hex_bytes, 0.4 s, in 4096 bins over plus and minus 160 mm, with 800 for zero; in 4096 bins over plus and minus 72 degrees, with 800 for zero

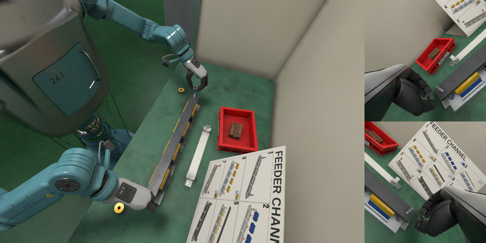R -101 525 77, 0 100 0, 93 0 -36, 17, tips 15 31 124, 21 62 126, 4 63 125. L 74 527 537, 0 100 1, -93 0 36, 17, tips 15 -30 124, 21 -61 125, 4 -61 126. Base. Camera 634, 2 83 56, 100 -3 0

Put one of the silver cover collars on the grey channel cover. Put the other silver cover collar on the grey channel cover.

9338497C6800800800FB07F78118018047EC7F28008008009337B37B3800800800FB5800800800800800800800800800800800800
